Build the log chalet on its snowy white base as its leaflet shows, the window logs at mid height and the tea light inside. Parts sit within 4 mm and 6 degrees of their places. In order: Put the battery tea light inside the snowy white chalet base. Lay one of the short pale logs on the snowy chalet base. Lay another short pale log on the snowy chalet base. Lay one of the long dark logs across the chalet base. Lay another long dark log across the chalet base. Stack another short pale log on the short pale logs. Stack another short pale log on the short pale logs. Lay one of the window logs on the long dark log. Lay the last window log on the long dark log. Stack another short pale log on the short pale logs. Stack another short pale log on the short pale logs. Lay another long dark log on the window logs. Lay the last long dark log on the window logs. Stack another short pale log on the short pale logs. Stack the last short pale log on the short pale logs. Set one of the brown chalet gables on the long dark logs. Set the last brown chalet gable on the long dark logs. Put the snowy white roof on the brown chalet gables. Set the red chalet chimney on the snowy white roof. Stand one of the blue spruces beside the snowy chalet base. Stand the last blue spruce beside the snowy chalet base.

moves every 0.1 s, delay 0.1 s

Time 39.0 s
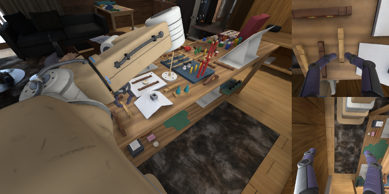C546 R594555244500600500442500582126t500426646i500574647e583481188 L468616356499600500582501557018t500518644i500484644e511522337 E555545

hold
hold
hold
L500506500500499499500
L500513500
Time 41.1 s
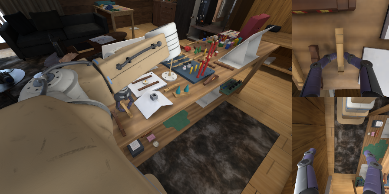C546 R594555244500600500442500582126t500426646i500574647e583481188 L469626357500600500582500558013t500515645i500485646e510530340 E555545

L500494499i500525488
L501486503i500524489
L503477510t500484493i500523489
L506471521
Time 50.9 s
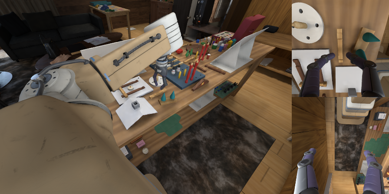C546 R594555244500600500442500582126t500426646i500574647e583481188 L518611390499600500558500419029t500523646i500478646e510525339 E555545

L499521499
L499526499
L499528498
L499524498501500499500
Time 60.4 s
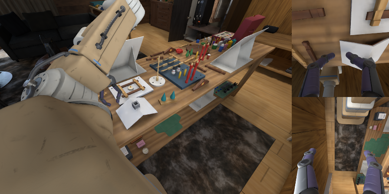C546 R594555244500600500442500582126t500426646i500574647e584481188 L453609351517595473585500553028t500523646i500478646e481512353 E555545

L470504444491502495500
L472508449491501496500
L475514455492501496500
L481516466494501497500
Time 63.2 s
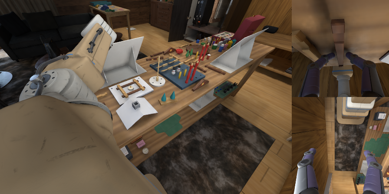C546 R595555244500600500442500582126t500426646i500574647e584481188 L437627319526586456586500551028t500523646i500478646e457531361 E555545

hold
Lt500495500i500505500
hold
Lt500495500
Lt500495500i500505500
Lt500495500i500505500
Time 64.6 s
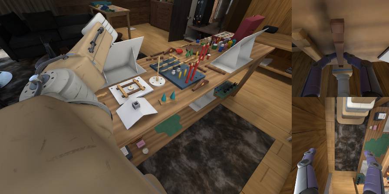C546 R595555244500600500442500582126t500426646i500574647e584481188 L437624320526587457585500552012t500514645i500485646e459529361 E555545

L511459533503482505500
L514460541503478505500e512450484
L516466546504475505500e506448480
L516476550504472504500
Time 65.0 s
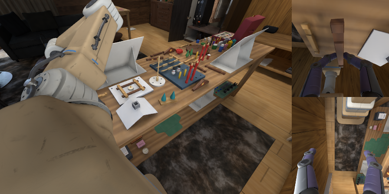C546 R595555244500600500442500582126t500426646i500574647e584481188 L441608333528590467572504570012t500514645i500486646e465514357 E555545

L517486554504470504500i500524488
L518494557504469502500
L519498558505468501500
L520500559505467499500
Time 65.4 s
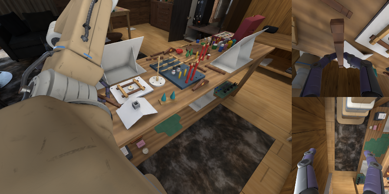C546 R594555244500600500442500582126t500426646i500574647e584481189 L448601356532593484538503593012t500514645i500486646e465502352 E555545

L520501559504467498500
L520501559504467496500
L519503558504467494500
L519509555503469493500
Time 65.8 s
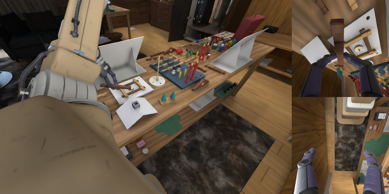C546 R594555244500600500442500582126t500426646i500574647e584481188 L456601381537593505492498600012t500514645i500486646e461501351 E555545

L518518553503471492500
L515526545503476493500
L510531534502482494500
L506528522502488496500
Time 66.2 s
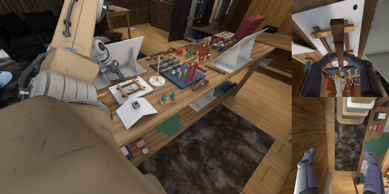C546 R594555244500600500442500582126t500426646i500574647e584481188 L463607403541589522454499589012t500514645i500486646e456507355 E555545

L503521511502493498500
L502512503
L500505499
hold
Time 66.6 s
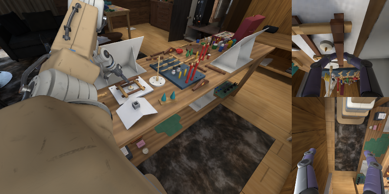C546 R595555244500600500442500582126t500426646i500574647e584481188 L465616409541587528444500583012t500514645i500486646e454514357 E555545

hold
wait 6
L500501499
L500503500500500499500
L499505501
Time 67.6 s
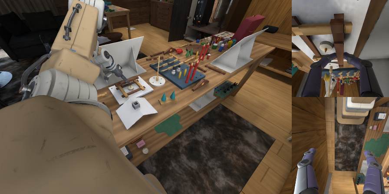C546 R594555244500600500442500582126t500426646i500574647e584481188 L465616409541587528444499583012t500514645i500486646e454515357 E555545

L499506501499500499500
L499507500
L500506499
L500506498
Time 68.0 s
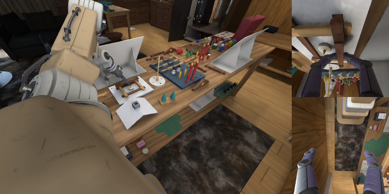C546 R594555244500600500442500582126t500426646i500574647e584481188 L465618410542586527444501583012t500514645i500486646e452517358 E555545

L500506498
L499505499
L499503499
hold
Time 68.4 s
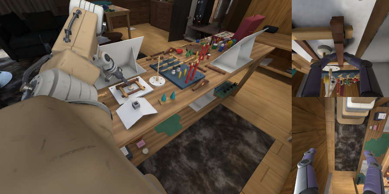C546 R595555244500600500442500582126t500426646i500574647e584481188 L465621410542586528444501583012t500514645i500486646e452519359 E555545

hold
Lt500487494i500521490
Lt500494498i500509497
Lt500501500i500499500
Lt500503500i500497500
Lt500505500i500496500
Lt500506500i500494500
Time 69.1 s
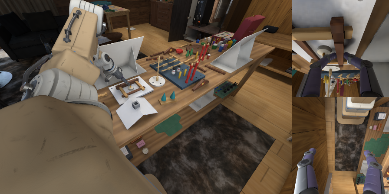C546 R594555244500600500442500582126t500426646i500574647e584481188 L465621410542586528444501583016t500516645i500484646e451519359 E555545

Lt500506500
hold
hold
L500496499t500500501
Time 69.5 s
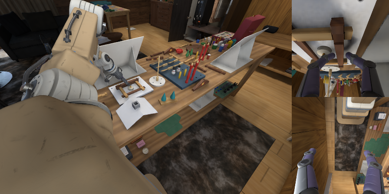C546 R595555244500600500442500582126t500426646i500574647e584481188 L465621410542586528444501583028t500523645i500478646e451519359 E555545

L500492499
L500484499
L500478499
L501476499
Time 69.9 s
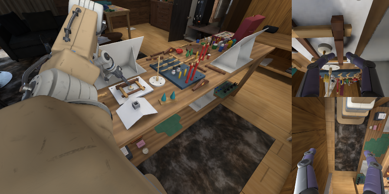C546 R595555244500600500442500582126t500426646i500574647e584481188 L465618410542586528444501583029t500523646i500478646e452517358 E555545

L500480499
L500488498
hold
hold
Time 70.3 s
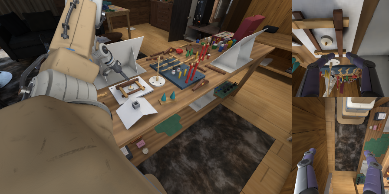C546 R594555244500600500442500582126t500426646i500574647e584481188 L465610410542586528444501583028t500523646i500478646e453511356 E555545

hold
L500500499
B503500500
B507501500
B511501500
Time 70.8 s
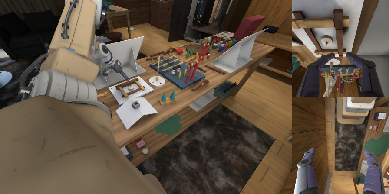C546 R595555244500600500442500582126t500426646i500574647e584481188 L465609410542586528444501583028t500523646i500478646e454511356 E555545

B516501500
B520502500
B523503500
B527503500
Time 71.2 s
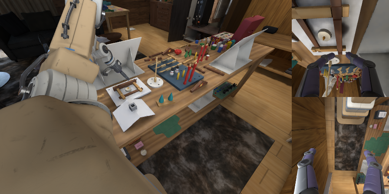C546 R595555244500600500442500582126t500426646i500574647e584481189 L465609410542586528444501583028t500523646i500478646e454511356 E555545

B531503500
B535503500
B538503500
B541504501
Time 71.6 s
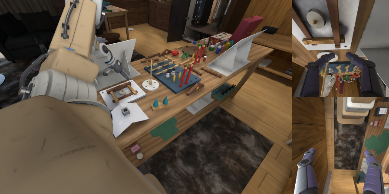C546 R595555244500600500442500582126t500426646i500574647e584481188 L465609410542586528444501583028t500523646i500478646e454511356 E555545

B542504501
B546504500
B549504500
B550505500
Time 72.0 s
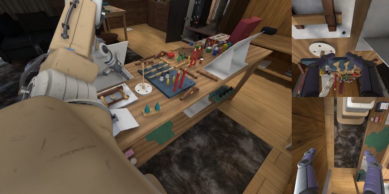C546 R595555244500600500442500582126t500426646i500574647e584481188 L465609410542586528444501583028t500523646i500478646e454511356 E555545

B550505500
B552505500
B552505500
B553505500
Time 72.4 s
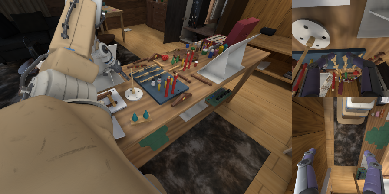C546 R594555244500600500442500582126t500426646i500574647e584481188 L465609410542586527444501583028t500523646i500478646e454511356 E555545

B553505500
B553505501
B552505501
B551505500
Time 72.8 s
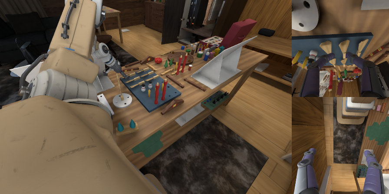C546 R595555244500600500442500582126t500426646i500574647e584481188 L465609410542586527444501583028t500523646i500478646e453511356 E555545

B549504500
B548504500
B546504500
B542504500
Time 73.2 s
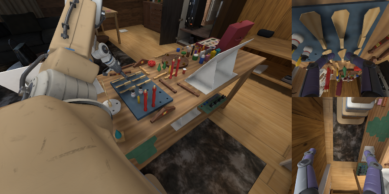C546 R594555244500600500442500582126t500426646i500574647e584481188 L465609410542586528444501583028t500523646i500478646e454511356 E555545

B540504500
B537504500
B534503500
B531503500
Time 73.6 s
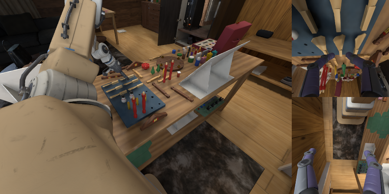C546 R594555244500600500442500582126t500426646i500574647e584481188 L465609410542586527444501583028t500523646i500478646e453511356 E555545

B527503500
B522502500
B519502501
B515501501
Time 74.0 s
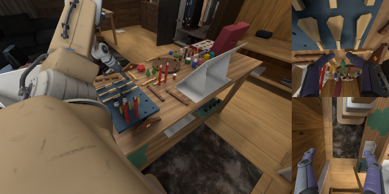C546 R594555244500600500442500582126t500426646i500574647e584481187 L465609410542587527444501583028t500523646i500478646e453511356 E555545

B510501500
B506500500
hold
hold
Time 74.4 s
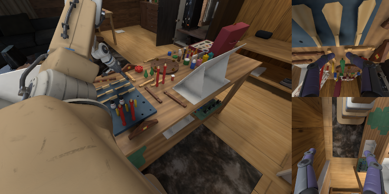C546 R594555244500600500442500582126t500426646i500574647e584481188 L465609410542586527444501583028t500523646i500478646e453511356 E555545

hold
hold
hold
hold
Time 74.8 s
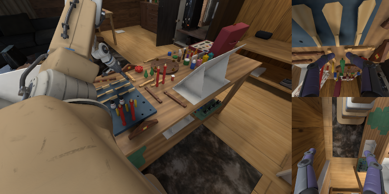C546 R594555244500600500442500582126t500426646i500574647e584481188 L465609410542586528444501583028t500523646i500478646e454511356 E555545

Le494496498
Le489493496
L501500497501501501500
L505500495503505505500
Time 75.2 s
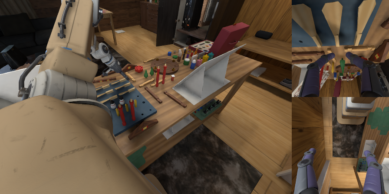C546 R594555244500600500442500582126t500426646i500574647e584481188 L465609410542586528444501583028t500523646i500478646e451510355 E555545

L513500492506510510500
L523499488510517516500
L530499484512523522500
L534500481512527526500
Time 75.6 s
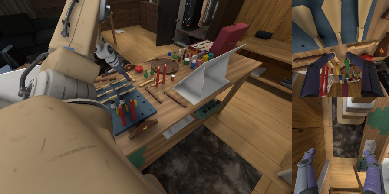C546 R595555244500600500442500582126t500426646i500574647e584481188 L470609407535589530457487589028t500523646i500478646e462506354 E555545

L537500480511529528500
L538500480509531529500
L538500480507531529500
L537500480505531530500e569517449
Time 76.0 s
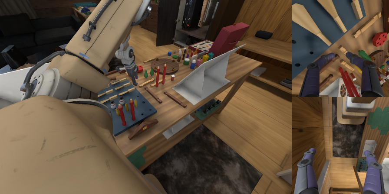C546 R594555244500600500442500582126t500426646i500574647e584481188 L484609401512593534505465593028t500523646i500478646e493504343 E555545

L538502480503531531500e564525444
L539504481501530530500
L536508481499528529500
L532513483498525526500e525525465
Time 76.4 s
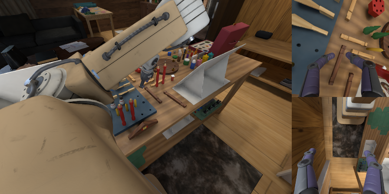C546 R594555244500600500442500582126t500426646i500574647e583481188 L498610393488592538557475578028t500523646i500478646e518513323 E555545

L524516486498519521500e514518479
L514514491498511513500e506510491
L506511495499506506500e502506498
L502506498
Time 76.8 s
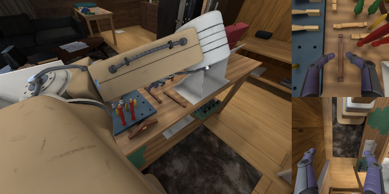C546 R594555244500600500442500582126t500426646i500574647e583481188 L508615388472587541581498559028t500523646i500478646e526522313 E555545

hold
L500500499500500500500
hold
hold
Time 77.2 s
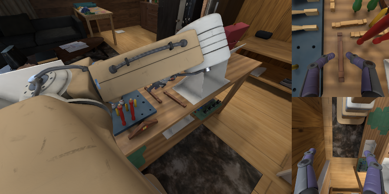C546 R594555244500600500442500582126t500426646i500574647e583480188 L509616388472587541582500557028t500523646i500478646e526522312 E555545

hold
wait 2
L498500501
hold
hold
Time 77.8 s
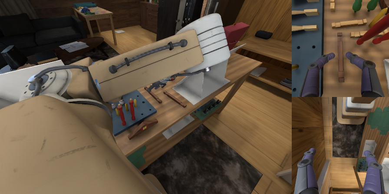C546 R594555244500600500442500582126t500426646i500574647e583481188 L509616388471587541582500557028t500523646i500478646e526522313 E555545

hold
L499507499
L499514499
L499521499
L499524499
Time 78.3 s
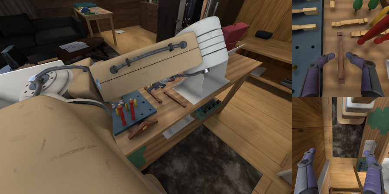C546 R594555244500600500442500582126t500426646i500574647e583481188 L509618388471587541582500557028t500523646i500478646e526524313 E555545

L499520499
L499513499
L500506500
L499503499
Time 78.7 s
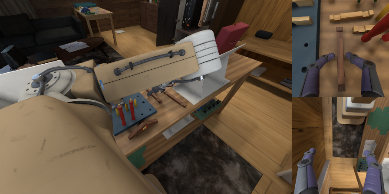C546 R594555244500600500442500582126t500426646i500574647e583481188 L509626388471587541582500557028t500523646i500478646e526529315 E555545

hold
Lt500501500
Lt500494500i500505501
Li500509501
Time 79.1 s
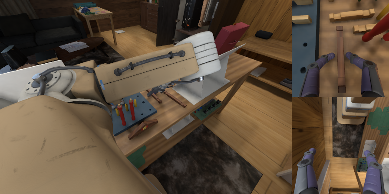C546 R594555244500600500442500582126t500426646i500574647e583481188 L509627388471587541582500557029t500523646i500478646e526530315 E555545

Li500504500
Lt500495500i500506500
Lt500494498i500509497
Lt500489496i500516494
L499500499i500514494
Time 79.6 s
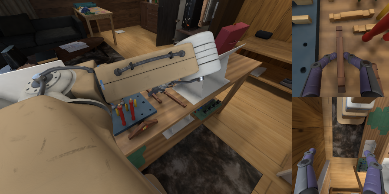C546 R594555244500600500442500582126t500426646i500574647e583481188 L509626388471587541582500557014t500516646i500485647e526530315 E555545

L499495499500499500500t500494497i500509496
L497489498500498499500t500495498i500508497
L490477494499494498500
L481466489498488496500
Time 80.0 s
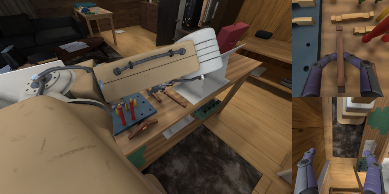C546 R594555244500600500442500582126t500426646i500574647e583480188 L508623387471587540581499559014t500515646i500485646e526528315 E555545

L471459483496481495500t500493497i500510496e488454500
L462456478496475494500t500492497i500512495e482450503
L458455475496472494500t500490496i500514494
L456455474495470495500t500489496i500517493
